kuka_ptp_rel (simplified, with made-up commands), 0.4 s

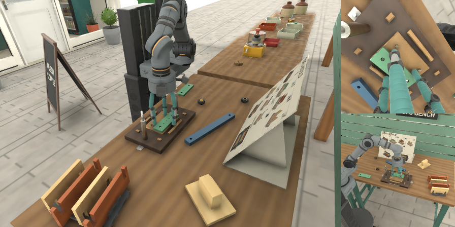R joints 10 63 36 79 -22 76 -4, 340 -430 45, 0 0 -100, -100 1 0, 71. Torso joints 671. Base. Camera 744 -1005 546, -45 69 -56, 85 52 -4

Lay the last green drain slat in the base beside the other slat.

PTP_REL {A1 3.76, A2 -4.44, A3 -8.14, A4 -2.27, A5 -4.94, A6 13.15, A7 -4.29}
